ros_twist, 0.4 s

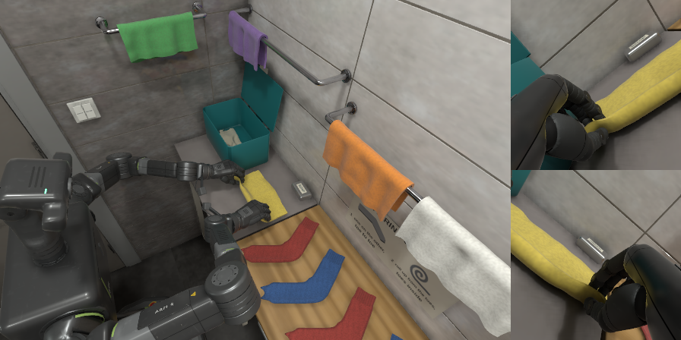R 592 63 868, 49 11 -87, 84 20 50, 3, tips 16 42 122, 21 60 124, 5 59 125, -12 56 121, -27 57 109. L 592 246 867, 50 -5 -87, -86 8 -50, 2, tips 16 -41 123, 21 -58 125, 4 -58 124, -13 -54 122, -27 -56 109. Base. Camera 310 -476 1755, 30 61 -73, 90 -44 0

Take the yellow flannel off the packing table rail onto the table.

right_twist: {linear: {x: -0.009, y: 0.000, z: 0.001}, angular: {x: 0.00, y: 0.00, z: 0.00}}
right_gripper: {position: 0.000}
right_thumb: {thumb_x: -0.005, thumb_y: -0.039, thumb_z: 0.013}
right_index: {index_x: 0.001, index_y: 0.018, index_z: 0.007}
right_middle: {middle_x: 0.002, middle_y: 0.011, middle_z: 0.005}
right_ring: {ring_x: 0.000, ring_y: 0.013, ring_z: 0.000}
right_little: {little_x: 0.000, little_y: 0.013, little_z: 0.000}
left_twist: {linear: {x: -0.010, y: 0.000, z: 0.003}, angular: {x: 0.00, y: 0.00, z: 0.00}}
left_gripper: {position: 0.000}
left_thumb: {thumb_x: -0.006, thumb_y: 0.043, thumb_z: 0.016}
left_index: {index_x: 0.000, index_y: -0.022, index_z: 0.008}
left_middle: {middle_x: 0.001, middle_y: -0.010, middle_z: 0.005}
left_ring: {ring_x: 0.000, ring_y: -0.011, ring_z: 0.000}
left_little: {little_x: 0.000, little_y: -0.010, little_z: 0.000}
cmd_vel: {linear: {x: 0.000, y: 0.000}, angular: {z: 0.000}}
